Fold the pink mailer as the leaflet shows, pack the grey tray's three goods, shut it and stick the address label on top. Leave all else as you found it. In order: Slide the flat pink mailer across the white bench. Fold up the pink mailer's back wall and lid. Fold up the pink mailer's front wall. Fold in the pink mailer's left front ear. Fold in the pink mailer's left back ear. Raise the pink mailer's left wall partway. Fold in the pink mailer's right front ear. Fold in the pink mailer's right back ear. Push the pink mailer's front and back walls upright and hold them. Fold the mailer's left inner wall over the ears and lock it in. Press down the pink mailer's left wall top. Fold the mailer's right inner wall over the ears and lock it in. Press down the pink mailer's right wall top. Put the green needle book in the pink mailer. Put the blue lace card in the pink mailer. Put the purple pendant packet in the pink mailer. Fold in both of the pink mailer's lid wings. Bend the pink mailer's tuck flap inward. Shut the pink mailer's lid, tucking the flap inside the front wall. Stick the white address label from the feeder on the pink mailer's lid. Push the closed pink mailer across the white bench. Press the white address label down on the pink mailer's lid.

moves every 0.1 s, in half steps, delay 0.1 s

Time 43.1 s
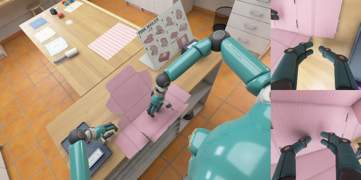C556 R490709343473593474435463434025t500479645i512521646m488521646e571632388 L430705321541583538439555443013t500516646i512485647m488486646e434664229

L501506554
L525504534
L540502514e499502494
L553500483
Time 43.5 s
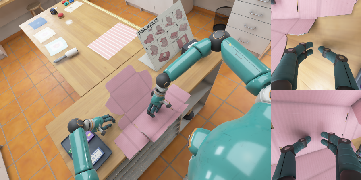C556 R490709343473593474435462434025t500479645i512521646m488521646e571632388 L428707333540584537439555443013t500516646i512485647m488486646e435665242

L560500454
L563500444
L568506449
L565496468
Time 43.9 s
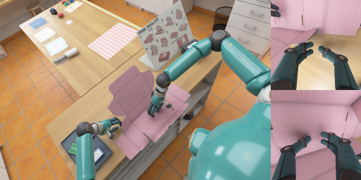C556 R490709343473593474435463434026t500478645i512521646m488521646e571632388 L440707325540584538439555443013t500516646i512485647m488486646e434666230

L569496484498500502500
L569494504494500505500
L564496522493502507500
L556500537493502509500
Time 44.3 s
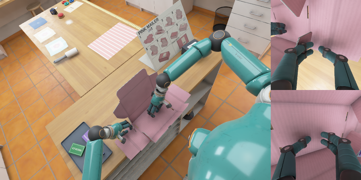C556 R490709343473593474435463434026t500478645i512521646m488521646e571632388 L454706321538585536438552441013t500516646i512486647m488486646e434666225

L544504546493500509500
L529504550493500509500
L515506549493500507500m500498501
L502506542
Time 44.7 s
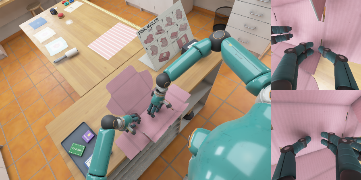C556 R490709343473593474435463434026t500478645i512521646m488521646e571632388 L464706329532589531435545439012t500516646i512485647m488487646e435667238

Rt500492503 L495504535
L494502519m500498501
hold
hold
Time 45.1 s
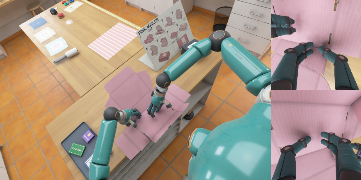C556 R490709343473593474435463434025t500478645i512521646m488521646e571632388 L464707336531590530434543438013t500516646i512485647m488486647e436667246

L506500477500498500500t500504500i500497500m500495500
L510498453502496498500t500512500i500488500m500485499e489494449
Rt500491502 L499494442506496495500t500517500i500483500m500479499
L483490445507498493500m500478498
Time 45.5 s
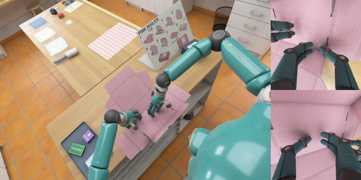C556 R490709343473593474435463434025t500479645i512521646m488521646e571632388 L465707332531590531435544438020t500519646i512482647m488481647e435667240

L475490448505500491500m500488500
L473490446505500491500m500499500
L472492442505498493500m500504501
L472494438506496495500
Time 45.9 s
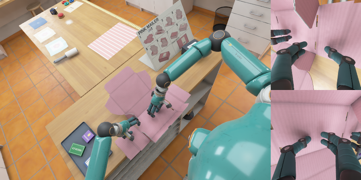C556 R490709343473593474435463434025t500478645i512521646m488521646e571632388 L461704320535587535438550439050t500533646i512468647m488463646e434665225

L470496435506494495500
L470496433505492493500
L475492424511492487500m500501500e521458400
Rt500492502 L480490414518490482500e532442387
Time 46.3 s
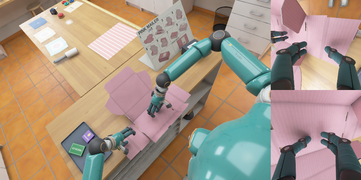C556 R490709343473593474435463434025t500478645i512521646m488521646e571632388 L455703306537584541443555439049t500533646i512468647m488467647e435660207

L486492417520490482500e540446392
L489500431519492484500
L491502443517494486500
L493506444517494486500
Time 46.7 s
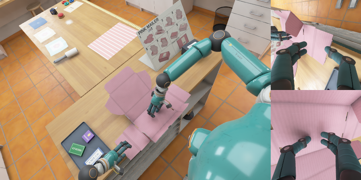C556 R490709343473593474435463434026t500478645i512521646m488521646e571632388 L452701289543572554454569444048t500533646i512468647m488467647e443649185

Rt500492503 L492516438519492484500
L487534427522490482500
L485554429526488479500
Rt500492503 L486574453530488479500
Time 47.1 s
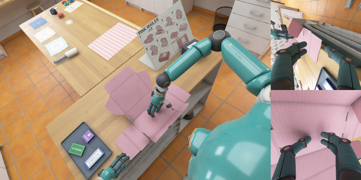C556 R490709343473593474435462434025t500479645i512521646m488521646e571632388 L450704276547558566466581453048t500533646i512468647m488467647e454652172

L492588483530490479500
L500598502528494481500e543618526
L512592517525496486500e532598537
L523570530515498491500
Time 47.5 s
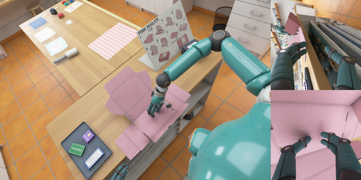C556 R490709343473593474435463434025t500478645i512521646m488521646e571632388 L447721271548534581482594470048t500533646i512468647m488467647e466677170

L534538541508500495500
L547512548
L544482544498500500500
L522454524494500505500
